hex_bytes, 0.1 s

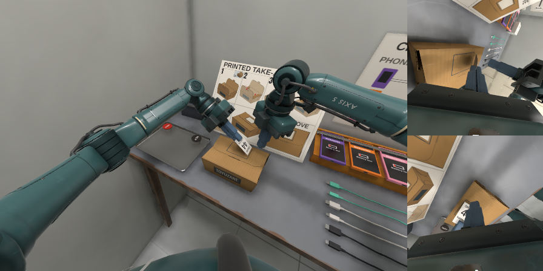R 179 337 362, -6 100 4, 32 6 -95, 0. L 110 346 398, 69 57 -44, 50 -82 -29, 0. Base. Head 8 40. Camera 461, 0 64 76, 100 0 0

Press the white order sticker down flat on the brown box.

7A77BC835800800800FF07EA7D3803800800800FFF800800800800800
